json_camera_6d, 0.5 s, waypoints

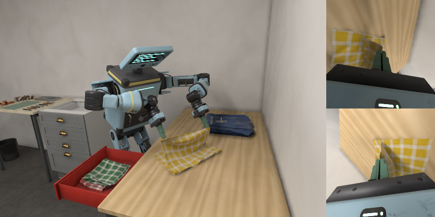R 0 154 1123, 36 91 -22, -45 38 81, 2. L 276 109 1289, 37 90 -21, 45 -37 -81, 2. Base. Camera 1448, -5 -96 -29
{"right": {"position": [0.000, 0.154, 1.123], "rotation": [-0.816, 0.198, -0.543, -0.448, 0.376, 0.811], "gripper": 0.002}, "left": {"position": [0.276, 0.109, 1.289], "rotation": [0.812, -0.208, 0.545, 0.449, -0.374, -0.812], "gripper": 0.002}, "base": [0.000, 0.000, 0.000]}

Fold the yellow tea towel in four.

{"right": {"position": [0.007, 0.142, 1.105], "rotation": [-0.838, 0.189, -0.512, -0.422, 0.371, 0.828], "gripper": 0.000}, "left": {"position": [0.285, 0.090, 1.266], "rotation": [0.834, -0.200, 0.514, 0.422, -0.370, -0.828], "gripper": 0.000}, "base": [0.000, 0.000, 0.000]}
